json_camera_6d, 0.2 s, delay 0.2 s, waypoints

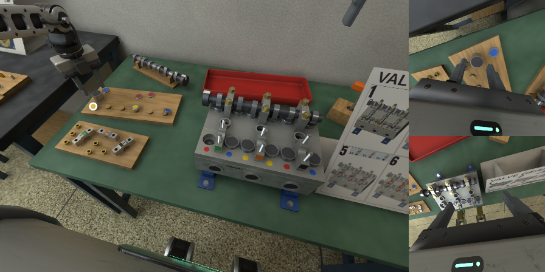R 279 -170 268, 0 60 80, 97 20 -15, 110. L -375 -163 618, 0 60 80, 70 -57 42, 46. Base. Head 14 53. Camera 463, 0 -60 -80
{"right": {"position": [0.279, -0.170, 0.268], "rotation": [0.249, -0.777, 0.578, 0.969, 0.200, -0.149], "gripper": 0.110}, "left": {"position": [-0.375, -0.163, 0.618], "rotation": [-0.710, -0.566, 0.419, 0.704, -0.569, 0.425], "gripper": 0.046}, "base": [0.000, 0.000, 0.000], "head": [0.252, 0.931]}

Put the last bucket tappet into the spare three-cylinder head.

{"right": {"position": [0.279, -0.170, 0.268], "rotation": [0.249, -0.777, 0.578, 0.968, 0.200, -0.149], "gripper": 0.110}, "left": {"position": [-0.374, -0.151, 0.634], "rotation": [-0.715, -0.559, 0.419, 0.699, -0.572, 0.429], "gripper": 0.046}, "base": [0.000, 0.000, 0.000], "head": [0.252, 0.931]}
